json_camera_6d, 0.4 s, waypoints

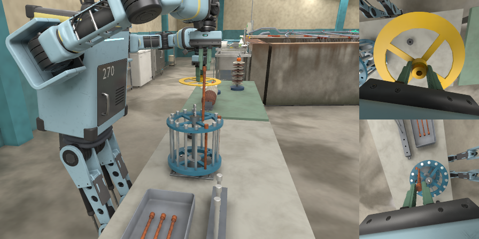R 91 -191 907, -2 99 15, -98 -5 18, 15. L 108 -218 1322, 0 94 35, 51 -30 81, 37. Base. Camera 571, -1 -94 -34
{"right": {"position": [0.091, -0.191, 0.907], "rotation": [-0.189, 0.138, -0.972, -0.982, -0.050, 0.184], "gripper": 0.015}, "left": {"position": [0.108, -0.218, 1.322], "rotation": [-0.859, -0.178, 0.480, 0.512, -0.297, 0.806], "gripper": 0.037}, "base": [0.000, 0.000, 0.000]}

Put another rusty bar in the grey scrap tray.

{"right": {"position": [0.040, -0.110, 0.785], "rotation": [-0.181, -0.125, -0.976, -0.981, -0.049, 0.188], "gripper": 0.000}, "left": {"position": [0.108, -0.220, 1.321], "rotation": [-0.859, -0.178, 0.480, 0.512, -0.297, 0.806], "gripper": 0.028}, "base": [0.000, 0.000, 0.000]}
